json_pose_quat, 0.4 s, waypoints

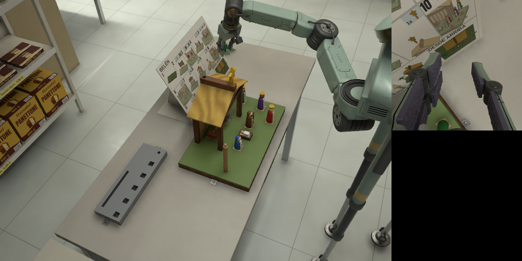R 809 -238 187, 22 -18 -96, -55 -84 3, 39. Base. Camera 261 989 1142, 35 -57 -74, -89 -45 -7
{"arm": {"position": [0.809, -0.238, 0.187], "rotation": [0.053, 0.949, -0.282, 0.134], "gripper": 0.039}, "base": [0.000, 0.000, 0.000]}

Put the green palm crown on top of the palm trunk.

{"arm": {"position": [0.809, -0.239, 0.187], "rotation": [0.052, 0.950, -0.278, 0.135]}, "base": [0.019, -0.056, 0.000]}
